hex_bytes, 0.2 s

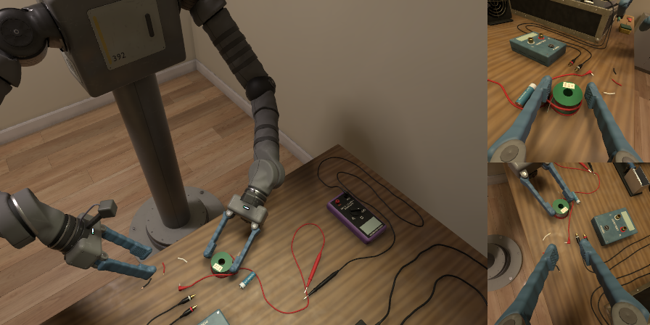R -219 651 293, 61 79 5, 38 -24 -89, 40. L -62 759 347, -47 35 -81, -86 0 50, 61. Camera 798, -1 75 66, 100 1 0

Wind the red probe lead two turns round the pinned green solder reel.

7FD80785E7EF81E4C3B1E7FD7FD8058008087FF963
